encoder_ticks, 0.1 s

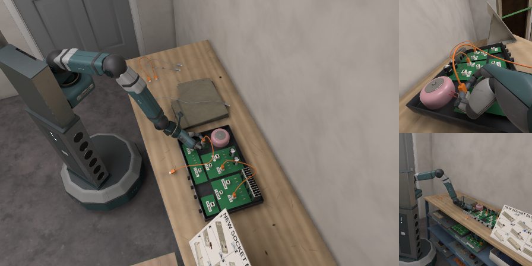R joints 81 67 88 -40 70, 211 -706 28, 66 -54 -52, -64 -77 -1, 3, tips 23 33 106, 18 59 109, 6 45 63. Torso joints 649. Base. Camera -528 -1149 1410, 47 30 -83, 54 -84 0
2968,2808,3054,1594,2849,3,23,33,106,18,59,109,6,45,63,649,0,0,2048

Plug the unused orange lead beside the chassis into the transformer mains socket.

2968,2803,3057,1598,2848,0,23,34,106,19,57,109,6,45,62,649,0,0,2048
